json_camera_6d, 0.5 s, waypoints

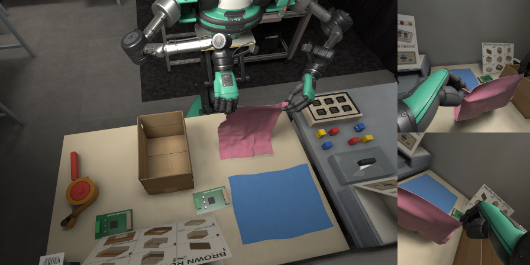R 105 -85 782, 1 58 81, 16 80 -58, 0, tips 14 58 117, 22 55 126, 4 52 124, -12 49 122, -28 51 110. L 320 -100 829, -68 52 52, -18 -80 57, 0, tips 15 -55 119, 21 -60 127, 3 -55 126, -13 -49 122, -27 -51 109. Base. Camera 1711, 0 -51 -86
{"right": {"position": [0.105, -0.085, 0.782], "rotation": [0.986, -0.138, 0.089, 0.164, 0.801, -0.576], "gripper": 0.000, "thumb": [0.014, 0.058, 0.117], "index": [0.022, 0.055, 0.126], "middle": [0.004, 0.052, 0.124], "ring": [-0.012, 0.049, 0.122], "little": [-0.028, 0.051, 0.110]}, "left": {"position": [0.320, -0.100, 0.829], "rotation": [-0.710, -0.298, -0.638, -0.177, -0.801, 0.572], "gripper": 0.000, "thumb": [0.015, -0.055, 0.119], "index": [0.021, -0.060, 0.127], "middle": [0.003, -0.055, 0.126], "ring": [-0.013, -0.049, 0.122], "little": [-0.027, -0.051, 0.109]}, "base": [0.000, 0.000, 0.000]}

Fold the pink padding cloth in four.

{"right": {"position": [0.099, -0.096, 0.822], "rotation": [0.986, -0.134, 0.094, 0.164, 0.806, -0.568], "gripper": 0.000, "thumb": [0.019, 0.075, 0.105], "index": [0.019, 0.033, 0.115], "middle": [0.005, 0.043, 0.120], "ring": [-0.012, 0.049, 0.122], "little": [-0.028, 0.052, 0.110]}, "left": {"position": [0.315, -0.111, 0.870], "rotation": [-0.709, -0.290, -0.643, -0.177, -0.809, 0.560], "gripper": 0.000, "thumb": [0.020, -0.076, 0.105], "index": [0.020, -0.033, 0.114], "middle": [0.005, -0.044, 0.120], "ring": [-0.013, -0.049, 0.122], "little": [-0.027, -0.051, 0.109]}, "base": [0.000, 0.000, 0.000]}
